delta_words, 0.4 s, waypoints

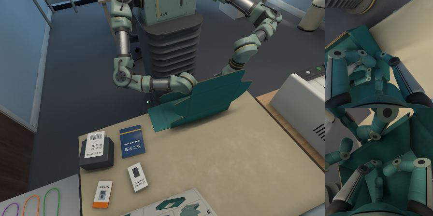R 226 670 548, 70 68 23, -43 65 -63, 10, tips 0 2 146, 16 9 108, -16 10 109. L 271 642 564, -15 99 -5, 94 16 31, 10, tips 0 -1 146, 16 -7 109, -17 -10 110. Base. Camera 704, -6 81 58, 100 7 0

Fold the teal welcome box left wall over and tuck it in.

R right 21 down 3 away 8 tipaway 0 close 10t500498502i500500500m500500500 L left 6 up 4 near 1 cw 1 open 2t500498499i500497499m500500499 B500500500
